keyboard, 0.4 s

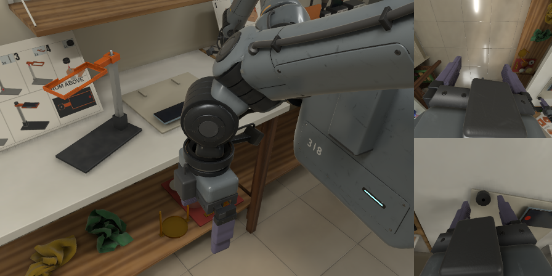R 106 713 1206, 0 100 0, -48 0 -88, 64. L 17 467 386, 0 100 0, -47 0 88, 94. Base. Camera 771, 3 62 79, 100 -5 0

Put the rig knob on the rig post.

R> f23 k1 e7
